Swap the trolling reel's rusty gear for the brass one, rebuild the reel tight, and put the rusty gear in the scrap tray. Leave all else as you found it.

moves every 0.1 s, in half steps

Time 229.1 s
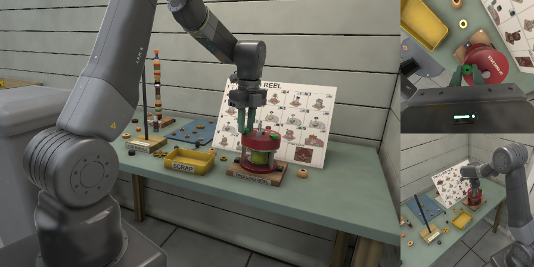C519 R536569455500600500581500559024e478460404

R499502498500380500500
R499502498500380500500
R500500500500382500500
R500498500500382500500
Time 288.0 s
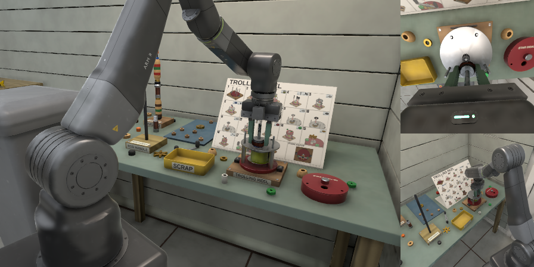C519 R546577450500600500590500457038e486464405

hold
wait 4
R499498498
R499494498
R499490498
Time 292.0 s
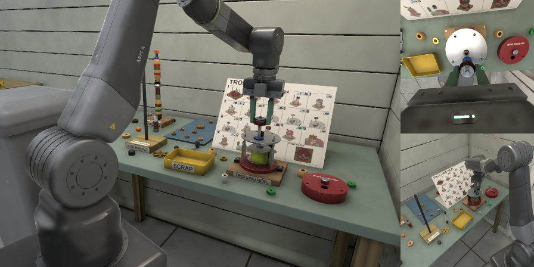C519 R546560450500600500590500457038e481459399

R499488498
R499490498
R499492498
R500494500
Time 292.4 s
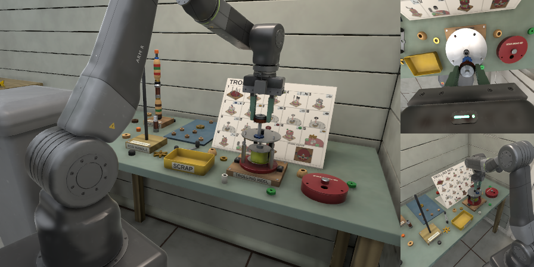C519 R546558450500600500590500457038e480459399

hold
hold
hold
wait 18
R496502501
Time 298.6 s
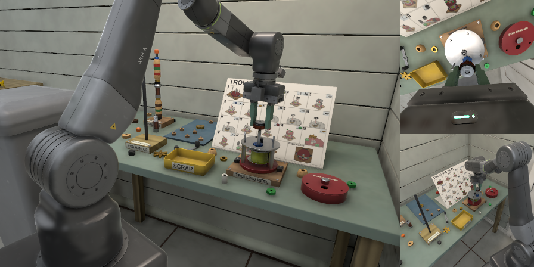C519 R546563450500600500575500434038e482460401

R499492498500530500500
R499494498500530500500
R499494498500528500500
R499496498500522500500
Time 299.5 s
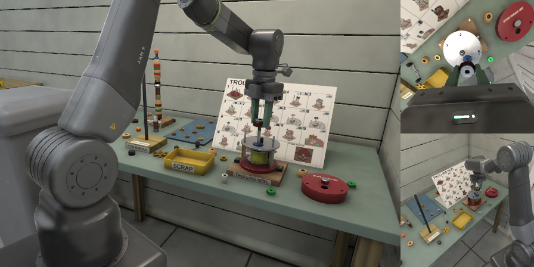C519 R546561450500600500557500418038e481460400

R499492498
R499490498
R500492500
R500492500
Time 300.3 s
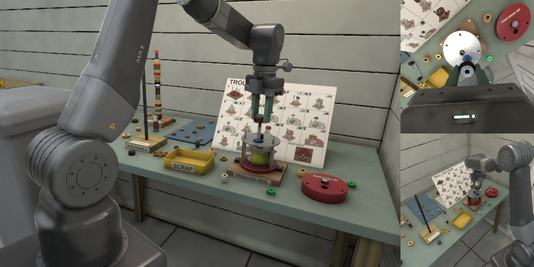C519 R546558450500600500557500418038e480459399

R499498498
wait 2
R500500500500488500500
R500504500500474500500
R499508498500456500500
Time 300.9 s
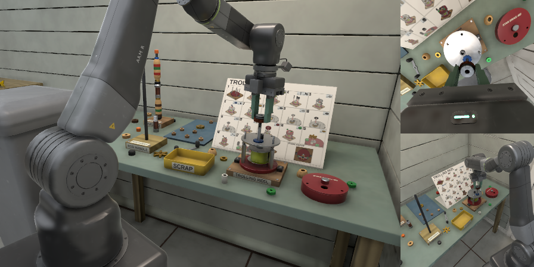C519 R546558450500600500564500423038e480459399

R499510498500440500500
R499510498500438500500
R499508498500446500500
R499504498500476500500
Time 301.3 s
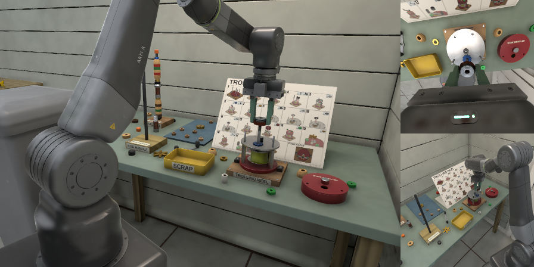C519 R546560450500600500590500457038e481459400

R499500498500508500500
R499496498500536500500
R500492500500552500500
R498492501500556500500
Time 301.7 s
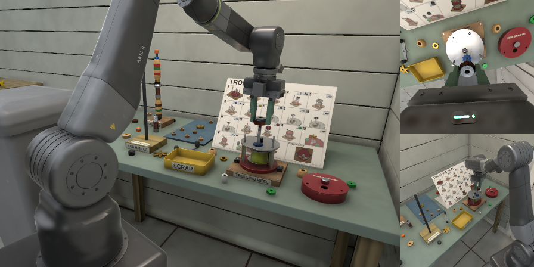C519 R546559450500600500580500439038e481459399

R497494499500556500500
R499494498500558500500
R499494498500556500500
R500496500500544500500
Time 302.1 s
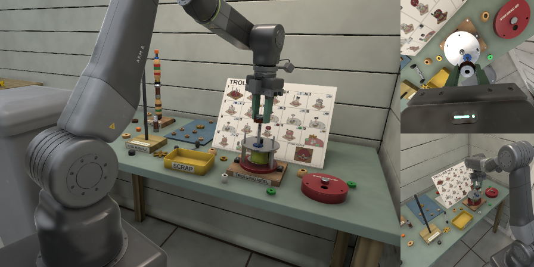C519 R546558450500600500547500412038e480459399

R500498500500532500500
R499498498500518500500
R499500498
hold
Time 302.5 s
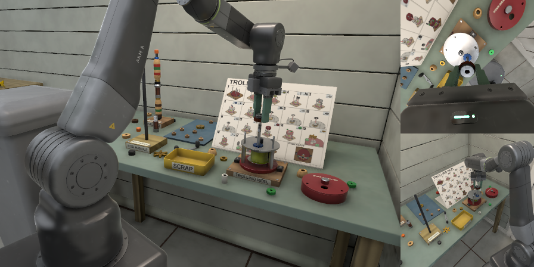C519 R546557450500600500533500406038e480459399

hold
R499494498
R499488496500498500500
R505486487500496500500
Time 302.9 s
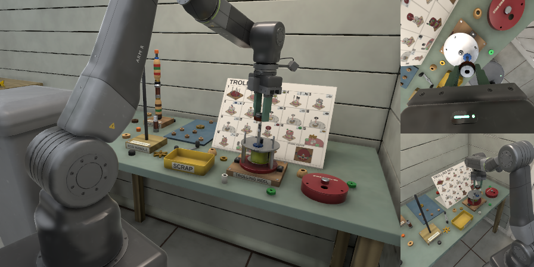C519 R546556450500600500534500406038e480459398

R515490476500494500500
R523502463500494500500
R530514451500492500500
R536524439500492500500
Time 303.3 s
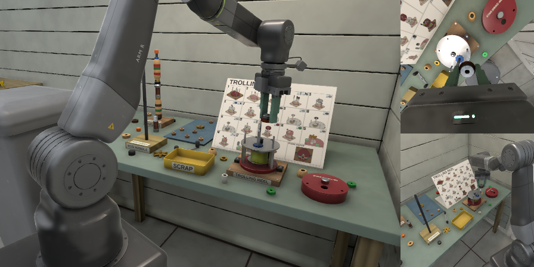C519 R551556442500600500538500408038e482458396

R543534432499492498500
R546544428499490498500
R544550429500490500500
R540560434500490500500
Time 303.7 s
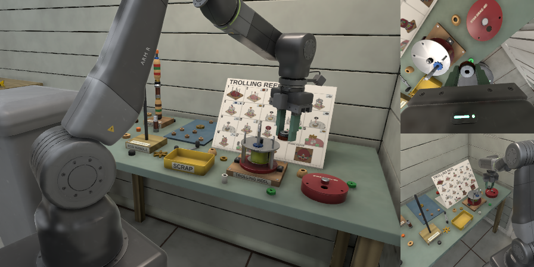C519 R561565427500600500545500411038e489460392

R536572439500488500500
R530580451499488498500
R523586463499490498500
R513586477500490500500
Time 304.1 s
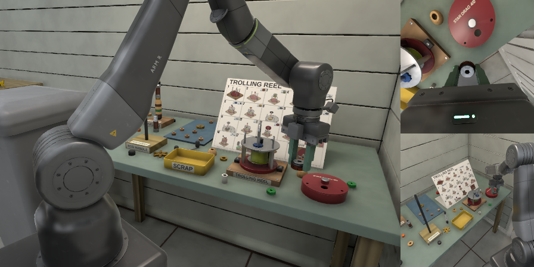C519 R568582416500600500552500415038e500466393

R509580484502492499500
R503570493501494497500
R501558497500496500500
R500542500500498500500
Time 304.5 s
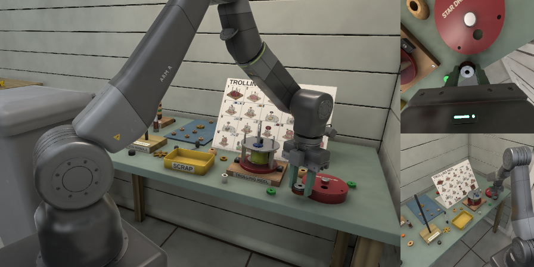C519 R569598414500600500556500417038e508473396

R500532500
R497522499
R499514498500500500510
R499506498
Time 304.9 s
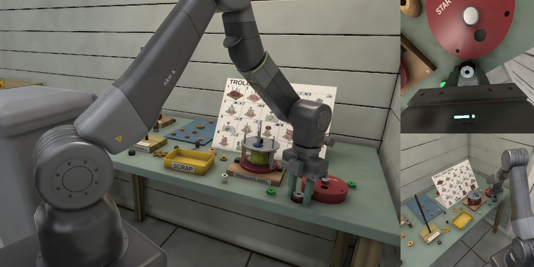C519 R569603414500600500557500418038e510475398

hold
hold
hold
hold
R498490501
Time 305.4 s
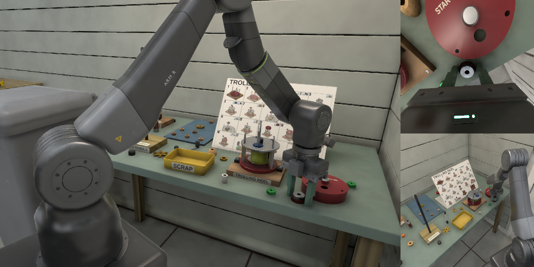C519 R569603414500600500557500418048e510476398

R498474501
R497448499500498500500
R496428501500496500500
R488410508500494500500
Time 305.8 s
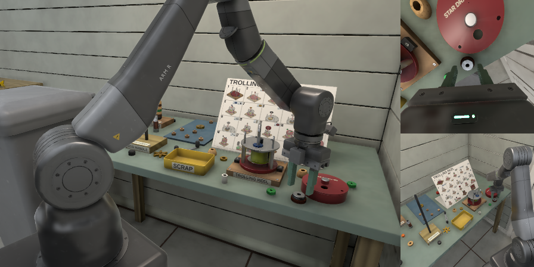C519 R569593414500600500558500418048e505470395

R478402517500492500500
R462406530500490500500
R449420539500488500500
R435438551500488500500
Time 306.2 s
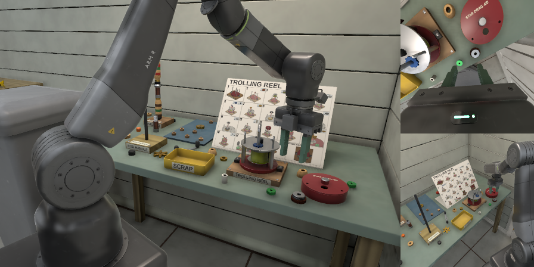C519 R561573420501600500564500423048e492461391

R425454558500490500500
R420472564500492500500
R417486566499492503500
R415496567499492503500
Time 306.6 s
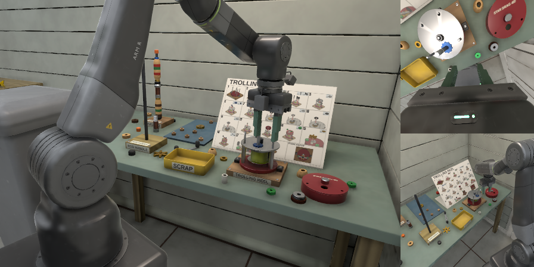C519 R544565434500600500569500428048e479456392

R415502567500492500500
R415504567502492499500
R415506564501492502500
R422508560501492502500
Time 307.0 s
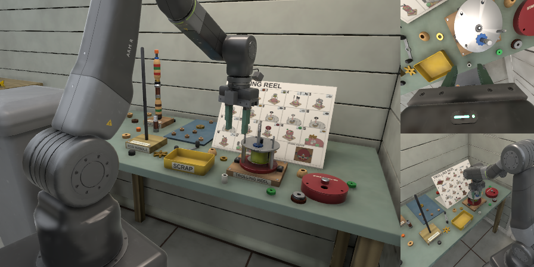C519 R526566448501600500573499432048e471455396

R432512553501492502500
R454516536
R475516520500496500500
R488510508
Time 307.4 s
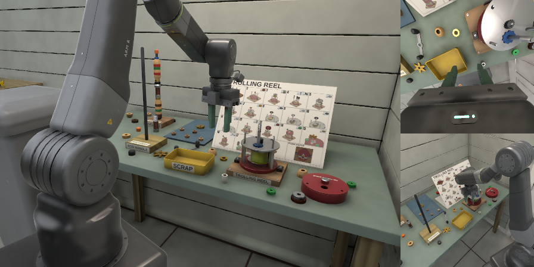C519 R515568457500600500576499435048e467455400

hold
hold
hold
hold
B501500500
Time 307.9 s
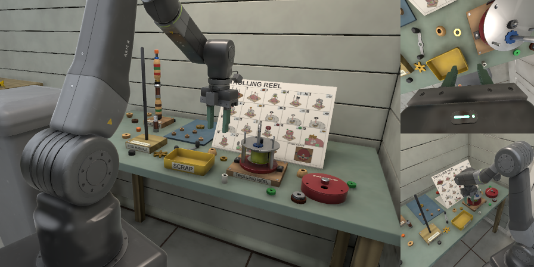C519 R515569457500600500576500435048e467455400

B509503500
B523507500
B538511500
B545514500
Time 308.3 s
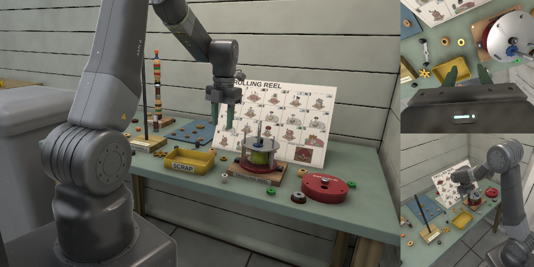C519 R520569468500600500576500435048e471455409

B544514500
B534510500
B519505500
hold
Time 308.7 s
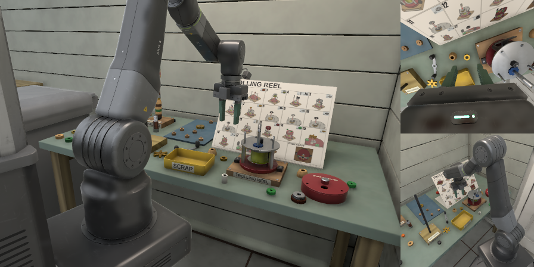C519 R526569480500600499576499435048e478456423

hold
hold
hold
hold
hold
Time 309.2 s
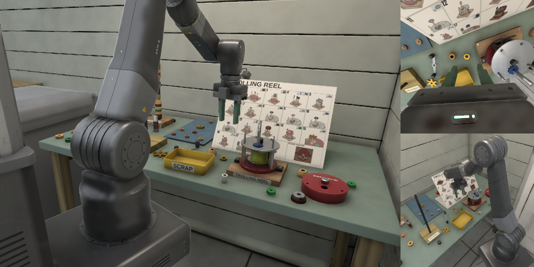C519 R525569480500600500576500435048e477455423

R494492499
R484484498501498502500
R460482498501496502500
R434488499500496500500
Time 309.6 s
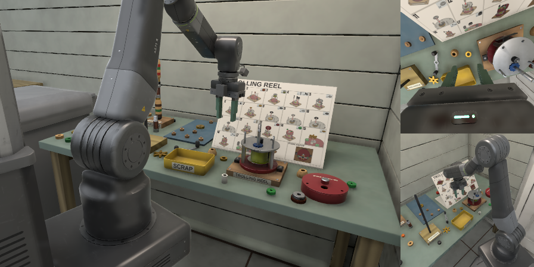C519 R521566479500600500577500437048e475454420

R412498499500494500500
R401510499500494500500
R398516506500494500500
R404518519500494500500
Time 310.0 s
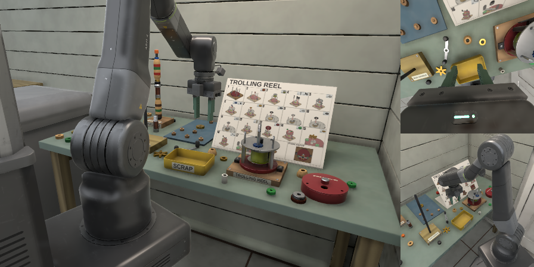C519 R501567480500600500580500440048e466451416

R421518544501494502500
R439516567501492502500
R463512588500492500500
R484510598500494500500
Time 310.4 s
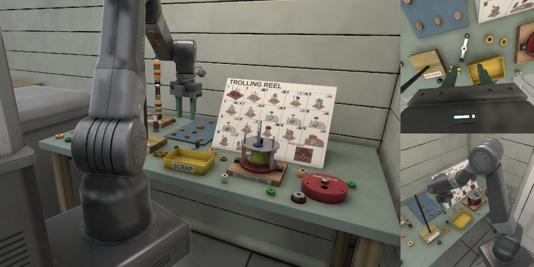C519 R487570494501600500583499444048e462454425

R502506603501494502500
R511504601501494502500
R519504600501494502500
R524502600500494500500
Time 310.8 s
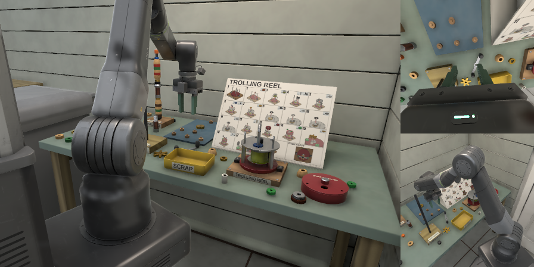C519 R489570516500600500586500448048e463464442

R526502599502496499500
R523502598502496499500
R524504597501494502500
R525508599501494502500
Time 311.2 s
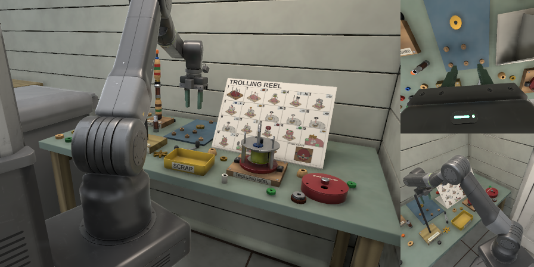C519 R494571538500600499587500452048e467477457

R525514599502494499500
R523520595502494499500
R520528583502494499500
R516534566
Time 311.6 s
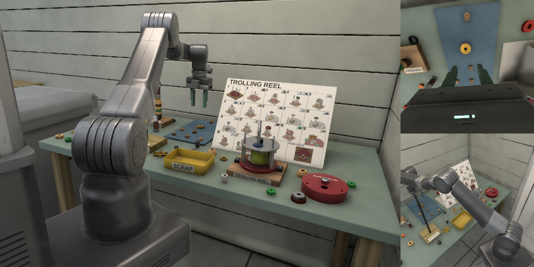C519 R499575558500600499590500456048e470498473

R510530539503496501500
R506524516
R502512503
hold
